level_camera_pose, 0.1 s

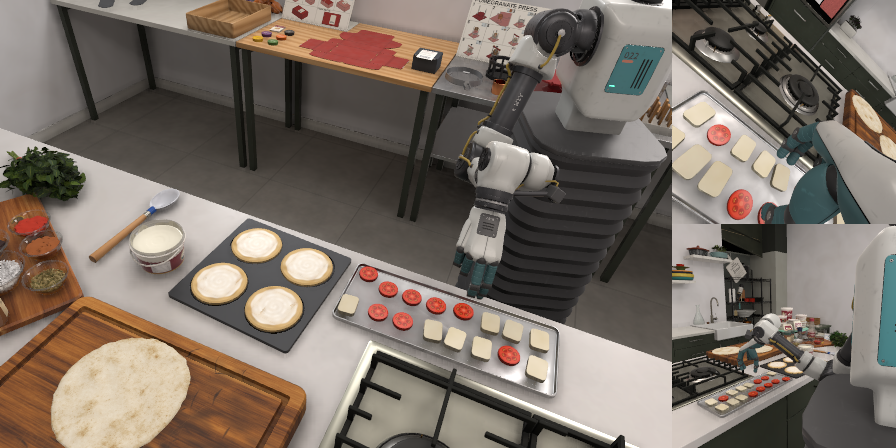R 309 634 612, 0 100 0, -31 0 -95, 53, tips 15 12 124, 24 81 125, 6 81 125, -10 40 66, -22 39 60. Base. Camera 758, 4 64 77, 100 -6 0
R577659403500600500469500405053t500500500i500500500m500500500r500500500l500500500 B500500500

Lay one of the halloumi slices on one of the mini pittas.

Ri500501500l501500499 B506532500
